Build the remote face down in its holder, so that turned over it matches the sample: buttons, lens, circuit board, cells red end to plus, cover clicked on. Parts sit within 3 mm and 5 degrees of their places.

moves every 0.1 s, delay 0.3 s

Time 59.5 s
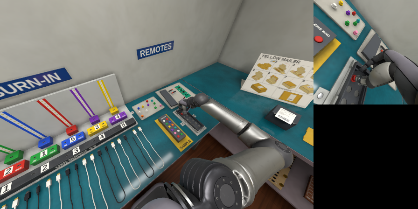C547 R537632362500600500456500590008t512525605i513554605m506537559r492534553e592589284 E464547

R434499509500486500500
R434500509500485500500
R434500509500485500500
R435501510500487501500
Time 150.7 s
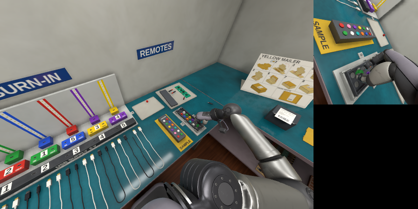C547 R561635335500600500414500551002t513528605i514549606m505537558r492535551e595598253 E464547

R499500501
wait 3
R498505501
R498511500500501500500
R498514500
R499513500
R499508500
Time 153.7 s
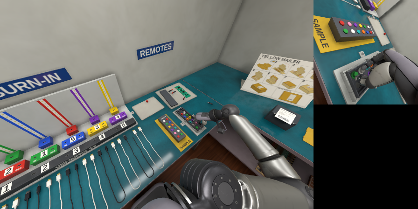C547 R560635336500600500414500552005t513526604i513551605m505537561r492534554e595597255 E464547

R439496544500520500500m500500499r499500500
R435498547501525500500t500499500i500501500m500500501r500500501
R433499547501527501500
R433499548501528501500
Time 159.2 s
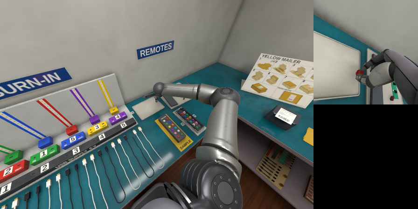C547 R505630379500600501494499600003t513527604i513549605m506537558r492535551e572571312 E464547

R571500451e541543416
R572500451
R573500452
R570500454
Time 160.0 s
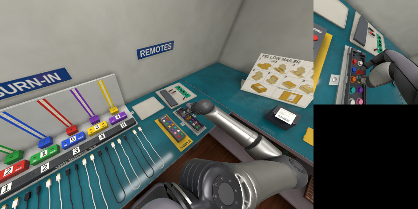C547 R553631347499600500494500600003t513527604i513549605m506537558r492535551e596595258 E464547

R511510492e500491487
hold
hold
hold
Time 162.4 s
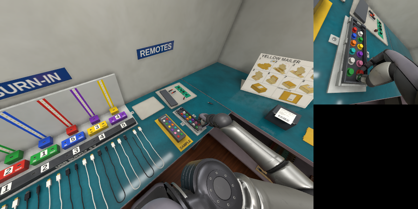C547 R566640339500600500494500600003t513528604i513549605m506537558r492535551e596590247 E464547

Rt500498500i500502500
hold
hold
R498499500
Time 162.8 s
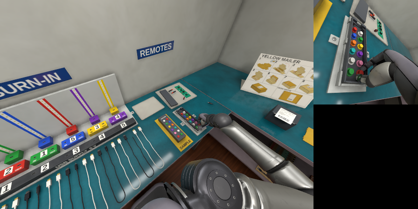C547 R566640339500600500494500600005t513526604i513550605m506537558r492535551e596590247 E464547

R498498500e501495502
R498494500e503488501
R499488500i500502500m500500502r500499502e503485501
R496480502r500499503e503486503
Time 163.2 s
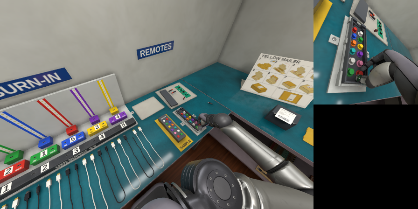C547 R566640339500600500494500600006t513525604i513551605m506537558r492535551e596589247 E464547

R491472505r500499503
R480471512500497500500m500500502r500500502
R466475522500492500500r500500502
R454484530500484500500m500500502
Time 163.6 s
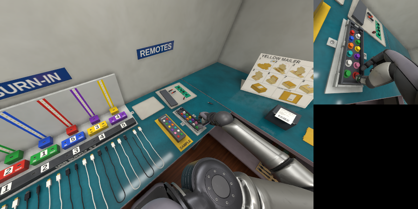C547 R565635340500600500494500600007t513525604i513552605m506537559r492534554e597585248 E464547

R447491535500475500500
R444497536501468500500t500501500e493500560
R443499536501464500500e488499562
R443499536501462500500
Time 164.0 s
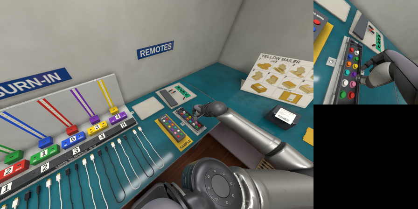C547 R552628348500600499478500598007t513525604i513553605m506537561r492534555e598583263 E464547

R444499536500462500500
R444499536500462500500
R443499536501462500500
R444499536501465500500
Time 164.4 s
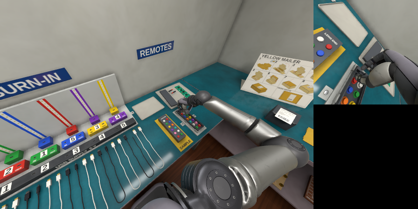C547 R533628361500600499439501579006t513526604i513553605m506537562r492534556e593582284 E464547

R446499535501470500500
R452498530501478500500
R460499524
R472499516
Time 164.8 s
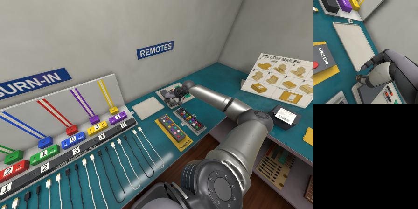C547 R515628373501600499412501547006t513526604i513553605m506537562r492534556e580576305 E464547

R485499508
hold
hold
hold
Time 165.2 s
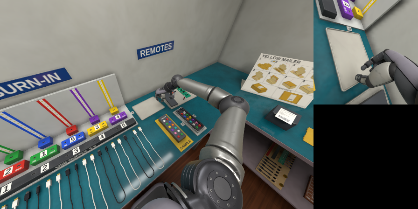C547 R504628380501600500407501538006t513526604i513553605m506537562r492534556e569573314 E464547

hold
hold
R500499499
R501499498
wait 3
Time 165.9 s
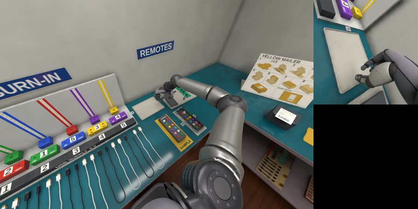C547 R504628380500600500407500538006t513526604i513553605m506537562r492534556e569573314 E464547

hold
B499497500
B497487500
R500499500 B495474499
B492461499
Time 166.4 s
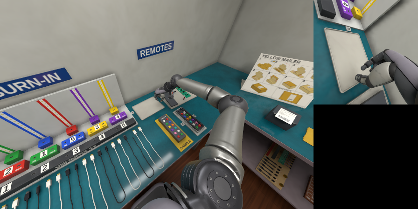C547 R504628380500600500407500538006t513526604i513553605m506537562r492534556e570573314 E464547

B490451499
B489444498
B488441498
B488441498
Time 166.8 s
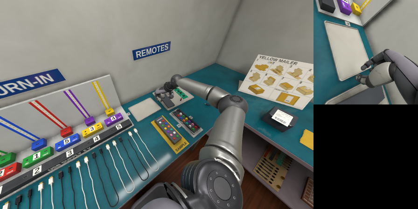C547 R504628380501600500407501538006t513526604i513553605m506537562r492534556e573573316 E464547

B488445499
B490452499
B492461499
B495473499
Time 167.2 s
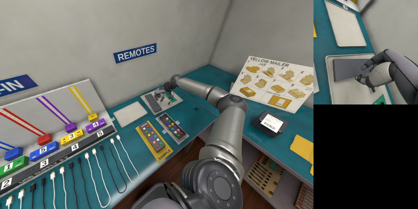C547 R504628380500600500407500538006t513526604i513553605m506537562r492534556e572573315 E464547

R498499498500500500500 B497486499
hold
hold
hold
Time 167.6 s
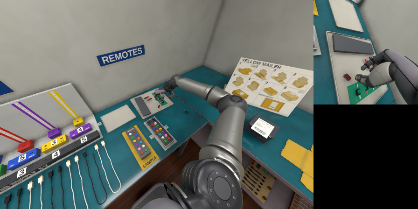C547 R503628380500600500407500538006t513526604i513553605m506537562r492534556e568573314 E464547

R501500501
hold
hold
hold
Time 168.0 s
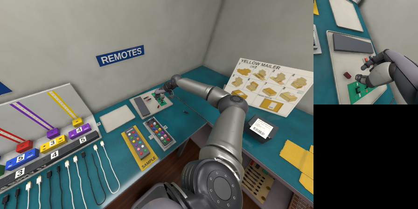C547 R504628380500600500407500538006t513526604i513553605m506537562r492534556e570573314 E464547

R497507499500501500500
R495515499500503500500
R495522499
R497521499
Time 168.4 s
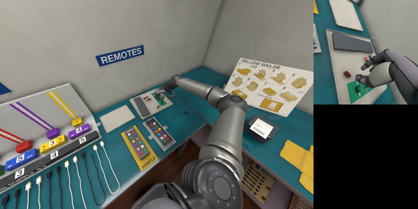C547 R504628380500600500407500538006t513526604i513553605m506537562r492534556e569573314 E464547

R498515499
R499507499
hold
hold
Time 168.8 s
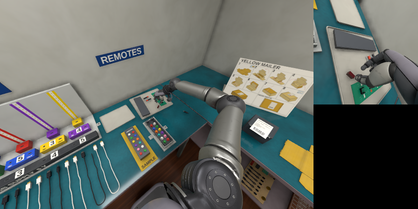C547 R503635380500600500408500540006t513526604i513553605m506537562r492534556e568574315 E464547

hold
R499506499t499499500i499501500
R499514498
R499519498t500499500
R500518499
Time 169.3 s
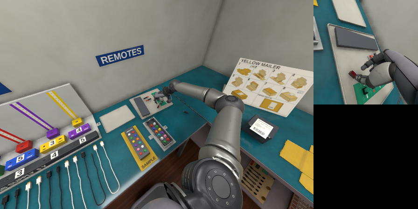C547 R502636380500600500408500540006t513526604i513553605m506537562r492534556e568574315 E464547

R500512499
hold
hold
hold
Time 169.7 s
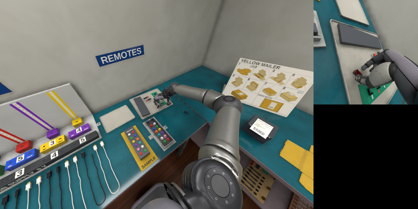C547 R502642380500600500408500540008t513525604i513554605m506537562r492534556e567576316 E464547

hold
hold
hold
R498499499
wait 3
Rt500504500i501496500
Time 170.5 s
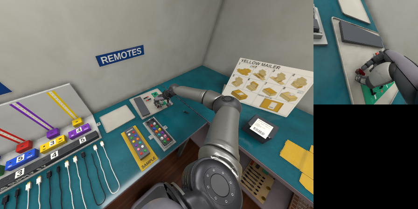C547 R502643380500600500408500540008t513525604i513554605m506537562r492534556e566576316 E464547

Rt500505500
Ri501495500
Rt500504500i500495500
Rt500504500i500495500
Rt500500499i500498500
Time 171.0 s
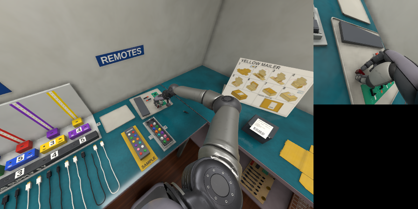C547 R502643380500600500408500540003t513529604i514550605m506537562r492534556e566576316 E464547

Rt500504498i501496498m500500499r500500499
Rm500500498r500500498
R500497499t500506499i500496499m500500497r500500497
R499486499i500496499
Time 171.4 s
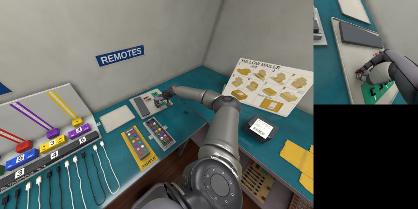C547 R502643380500600500408500540000t513530604i513548606m506537562r492534556e566576316 E464547

R498474496m500500498r500500498
R495463487t501504499i501495498r500501498
R491460477500502500500
R485468465500513500500
